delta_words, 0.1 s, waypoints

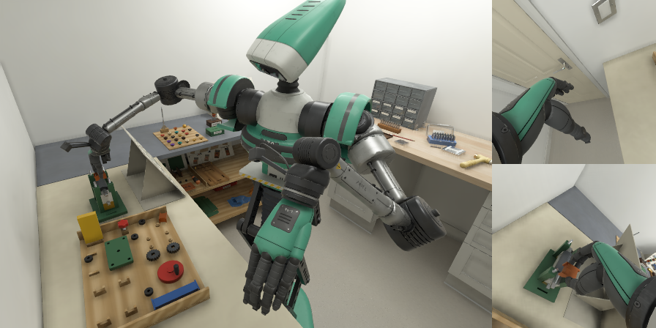R -571 574 954, -1 100 -1, -60 0 80, 23, tips 15 28 124, 24 66 125, 6 66 125, -10 42 56, -22 42 51. L 46 397 332, 0 100 0, 56 0 83, 96, tips 15 12 123, 21 -106 124, 4 -106 125, -13 -107 122, -28 -104 102. Base. Camera 1631, 1 48 88, 100 -2 0

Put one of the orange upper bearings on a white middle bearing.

R right 1 down 14 tipaway 0 close 14t504532486i498482494m500484493r500500500l501500500 L right 0 tipaway 0 B500500500
